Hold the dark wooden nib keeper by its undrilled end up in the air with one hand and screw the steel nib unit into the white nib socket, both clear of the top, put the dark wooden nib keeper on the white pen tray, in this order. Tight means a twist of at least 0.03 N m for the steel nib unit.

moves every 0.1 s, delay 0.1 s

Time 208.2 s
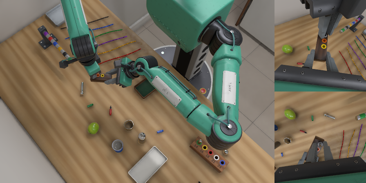C566 R447757384501600501431500573018e425687472 L461762380424565506508500600031e568725311

R500500501499444499500e491516498
R501500501499444500500
R501499501500444500500
R501499501500444499500
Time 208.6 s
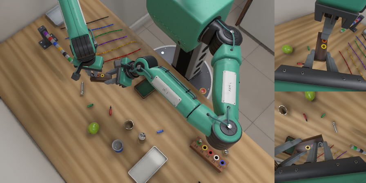C566 R447757383501600501400501499018e421694472 L461762380424565506508500600031e568725311

R500499501500445499500
R500500501499446499500e494515498
R500499501499454499500
R501499501500464500500
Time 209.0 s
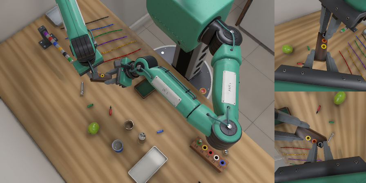C566 R447757383501600501429501430018e418700472 L461762380424565506508500600031e568725311

R501499501500479500500
hold
hold
hold
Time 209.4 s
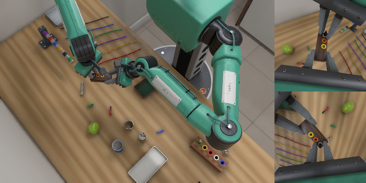C566 R447757383501600501443501418018e418701472 L461762380424565506508500600031e568725311

R501499501500500500482
hold
hold
hold
R500499501500509500500
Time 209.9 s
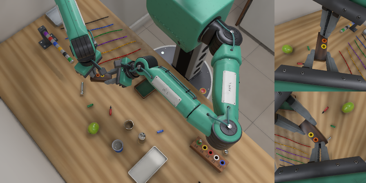C566 R447757383501600501443501418005e418701471 L461762380424565506508500600031e568725311

R500499501500524501500
R500499501500539501500e504490501
R501499502500549501500
R501499502500554501500
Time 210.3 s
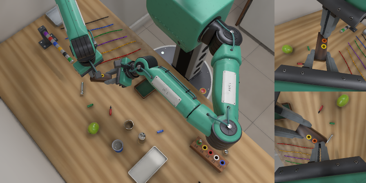C566 R447757383501600501415501448005e419697472 L461762380424565506508500600031e568725311

R501499501500555501500e507485500
R500499501500555501500
R501499501500556501500
R501499502500556501500e510485499
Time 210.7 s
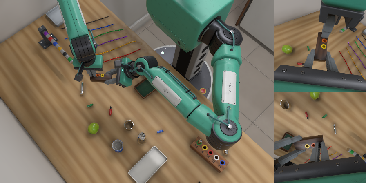C566 R447757383501600500403501526005e422691472 L461762380424564506508500600031e568725311

R501499502501556501500
R501499501501555500500
R501499501500555500500e512482497
R501499501500556501500
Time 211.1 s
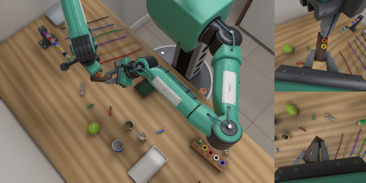C566 R447757383501600501453500589005e427684473 L461762380424565506508500600031e568725311

R501499502501556501500
R501499501501556501500
R501499501501555501500
R501499501501551501500e518483495
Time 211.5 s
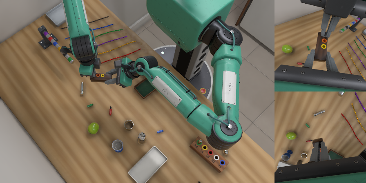C566 R447757383501600501534499594005e433676472 L461762380424565506508500600031e568725311

R501499501500546500500
R501499501500532500513
R501499502500515500500
hold
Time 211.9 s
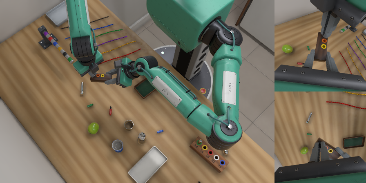C566 R447757383501600501578499563005e438671471 L461762380424565506508500600031e568725311

hold
R500499501500490500500
R500499501500473500500
R500499501500458500500
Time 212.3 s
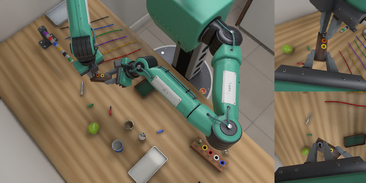C566 R447757383501600501573499568018e437672471 L461762380424565506508500600031e568725311

R500500501500449499500
R500499501499445499500
R500499501499444499500e484519501
R501499502499444500500
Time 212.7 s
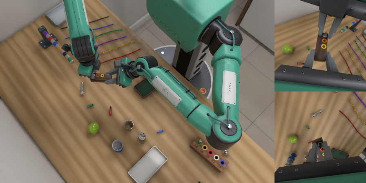C566 R447757383501600501517499599018e431679472 L461762380424565506508500600031e568725311

R501499501500444500500
R500500501500444499500
R500500501500445499500
R500499501499445499500e490517499
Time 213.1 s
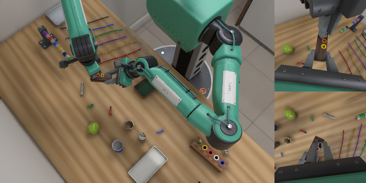C566 R447757383501600501431500572018e424689472 L461762380424565506508500600031e568725311

R501499501499444499500
R502499501499444499500
R501500501500444500500
R500499501500445500500e494515497
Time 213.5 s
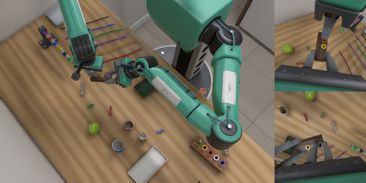C566 R447757383501600501400501499018e420695472 L461762380424565506508500600031e568725311

R500499501499445499500
R500499501499449499500
R501500501500458499500
R501499501500472500500e499505497
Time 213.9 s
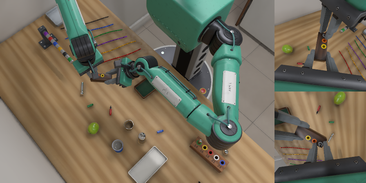C566 R447757383501600500429501430018e418701472 L461762380424565506508500600031e568725311

R501499501500487500500
hold
R501499501500500500500
hold
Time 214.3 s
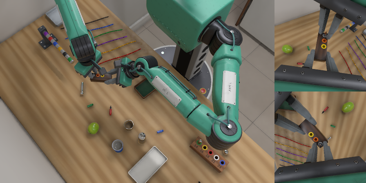C566 R447757383501600501443501418018e418701471 L461762380424565506508500600031e568725311

R501499501500500500482
hold
hold
hold
R500499501500509500500
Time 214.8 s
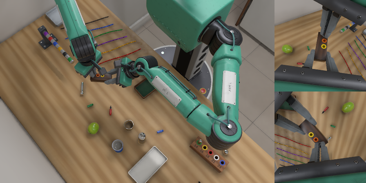C566 R447757383501600501443501418005e418701471 L461762380424565506508500600031e568725311

R500500501500524500500
R500500501500538501500
R501499501500548501500e506488500
R501499501500554501500
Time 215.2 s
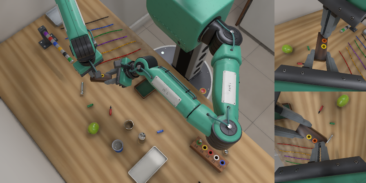C566 R447757383501600501415501447005e419698472 L461762380424565506508500600031e568725311

R501499501500556501500
R500499501500556500500e507485499
R500499502500556500500
R500499502501556501500
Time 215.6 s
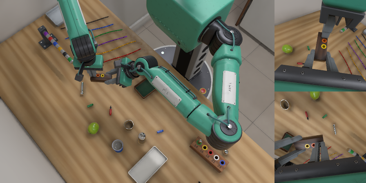C566 R447757383501600500404501527005e422691473 L461762380424565506508500600031e568725311

R501500501501555501500
R501499501500556501500e512483498
R501499501500556501500
R501499502500556500500
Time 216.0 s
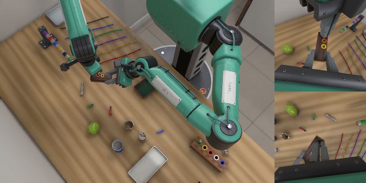C566 R447757383501600501454500589005e427684472 L461762380424565506508500600031e568725311

R501499501500555500500
R500499501501555501500e516481496
R501499501501556501500
R501499501500552501500
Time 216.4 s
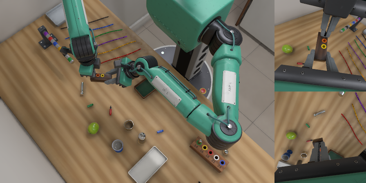C566 R447757383501600501533499594005e433676471 L461762380424565506508500600031e568725311

R501499502500545500500
R500499502500532500513
R500499501500515500500
hold
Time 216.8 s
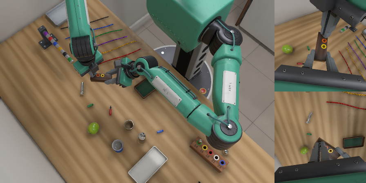C566 R447757384501600501579499561018e437671471 L461762380424565506508500600031e568725311

R501499501500500500500
R501499502500490500500
R501499501500473500500
R500500501500457500500
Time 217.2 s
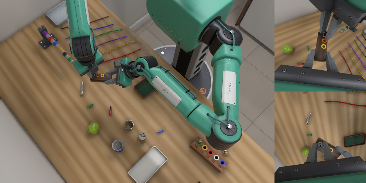C566 R447756383501600501573499569018e436673471 L461762380424565506508500600031e568725311

R500500501499449499500
R500500502499446499500e485519501
R500499502499445500500
R501498501500444500500
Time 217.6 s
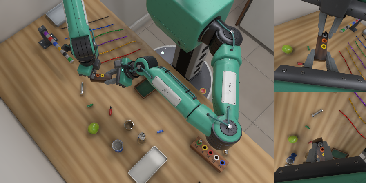C566 R447757384501600501507499600018e429681472 L461762380424565506508500600031e568725311

R501499501500444499500
R500500501499445499500
R500500501499444499500e489518499
R500499501500444500500
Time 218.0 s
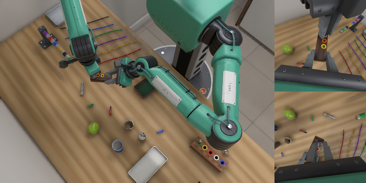C566 R447757383501600501439500579018e425687473 L461762380424565506508500600031e568725311

R501499501500444500500
R501499501499444499500
R501499501499444499500e492516498
R500499501500444499500
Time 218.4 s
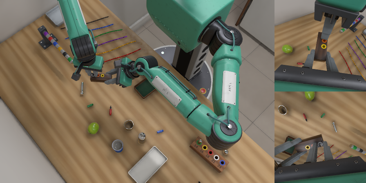C566 R447757383501600501400501499018e420696472 L461762380424565506508500600031e568725311

R501499501500445499500
R500500501499450500500
R501500501499458500500e497510498
R501499501500471500500
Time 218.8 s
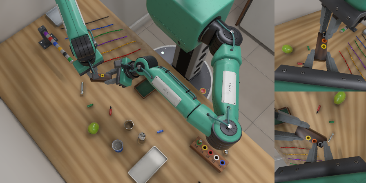C566 R447757383501600500429501430018e418701472 L461762380424565506508500600031e568725311

R501499501500487500500
hold
hold
hold
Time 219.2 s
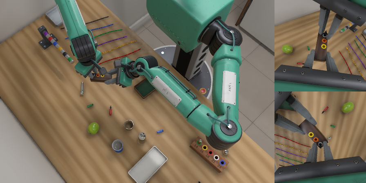C566 R447757384501600501443501418018e417702472 L461762380424565506508500600031e568725311

R501499501500500500482
hold
hold
hold
R500499501500509500500
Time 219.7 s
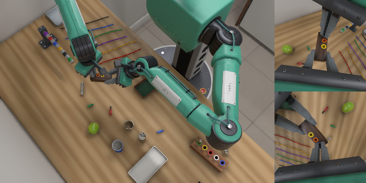C566 R447757383501600501443501418005e418702472 L461762381424565506508500600031e568725311

R500499501500524500500
R501499501500538500500
R501499501500549501500e505487500
R501499501500554501500
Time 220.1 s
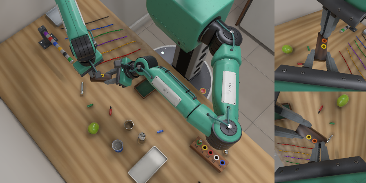C566 R447757383501600501415501447005e419698472 L461762380424565506508500600031e568725311

R501499502500556501500
R501499502500555501500e508486500
R500499501500556501500
R501499501500555500500
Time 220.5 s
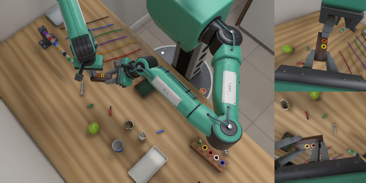C566 R447757384501600501404500526005e422692472 L461762381424564506508500600031e568725311

R501499501501556500500e510483498
R501499501501556501500
R501498501501555501500
R501499502500556501500
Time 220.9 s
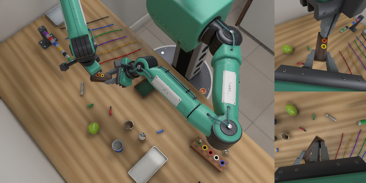C566 R447757383501600501454500589005e426684472 L461762380424565506508500600031e568725311

R501499502500556501500e514482497
R501499502501555501500
R501499501501556500500
R501499501501552500500
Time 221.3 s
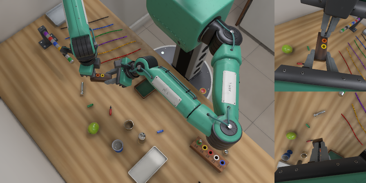C566 R447757384501600500523499597005e431678472 L461762381424564506508500600031e568725311

R501499501500545501500
R501498501500532501513e514488495
R501499501500515500500
hold
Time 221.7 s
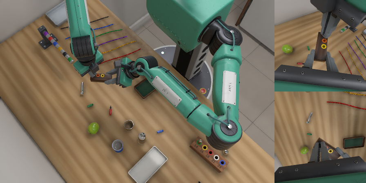C566 R447757383501600500579499561018e438671471 L461762380424565506508500600031e568725311

hold
R500499502500490500500
R500499501500473500500
R500499501500458500500
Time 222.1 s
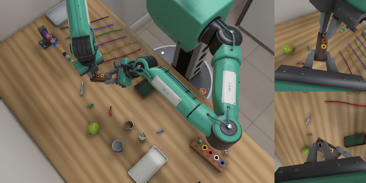C566 R447757383501600500573499569018e436673471 L461762380424565506508500600031e568725311

R500499501500449499500
R501499502500445499500
R500499501499444499500
R501500501499444499500
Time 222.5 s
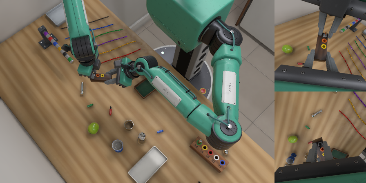C566 R447757383501600501506499600018e428682472 L461762380424565506508500600031e568725311

R500500501499445500500e488518499
R501499501500445500500
R501499501500444500500
R500499501499444499500
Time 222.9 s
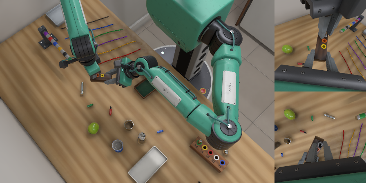C566 R447756383501600501431500573018e423689472 L461762380424565506508500600031e568725311

R500500501499444499500e491517499
R500500502500445499500
R501499501500444500500
R501499501499445500500
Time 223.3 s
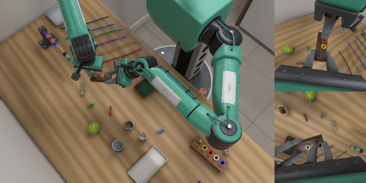C566 R447757384501600501400501499018e420696472 L461762380424565506508500600031e568725311

R501499501500444499500e494515498
R500499501500449499500
R501499501500458499500
R501500501500472500500
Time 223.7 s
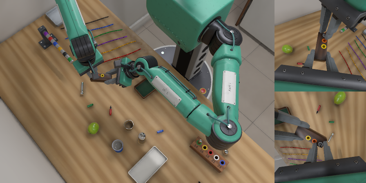C566 R447757383501600501429501430018e417702472 L461762380424565506508500600031e568725311

R501499501500487500500
hold
hold
R500500501500500500482
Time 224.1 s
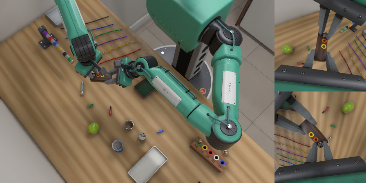C566 R447757383501600501443501418018e417702471 L461762380424565506508500600031e568725311

hold
hold
hold
R501499501500503500500
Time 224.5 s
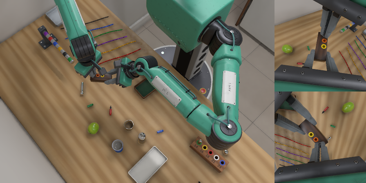C566 R447757383501600501443501418005e417702471 L461762380424565506508500600031e568725311

R501499501500515500500
R501499501500528500500e503492500
R501499501500540501500
R501499501500547501500
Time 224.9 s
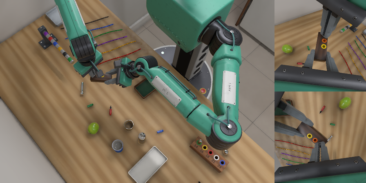C566 R447757383501600501422501437005e418699472 L461762380424565506508500600031e568725311

R501499501500550501500
R500499501500550500500e507486500
R500499501500550500500
R501499501500551501500
